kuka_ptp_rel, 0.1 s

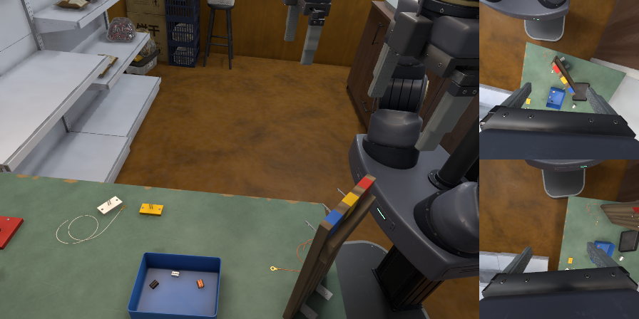R joints -51 25 -31 64 -6 102 21, 436 -86 409, 0 0 -100, 0 100 0, 110. L joints -21 10 2 69 -20 109 18, 395 206 440, 0 0 -100, 0 100 0, 110. Torso joints 494. Base. Camera 663 508 634, -17 -74 -65, -99 15 8

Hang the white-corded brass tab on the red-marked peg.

R: PTP_REL {A1 -0.06, A2 0.04, A3 0.01, A4 -0.03, A5 -0.01, A6 0.03, A7 0.08}
L: PTP_REL {A1 0.07, A2 -0.07, A3 -0.03, A4 0.04, A5 0.02, A6 -0.03, A7 -0.09}
SET_base({forward 0.1, left -19.0, turn_left 2.58})
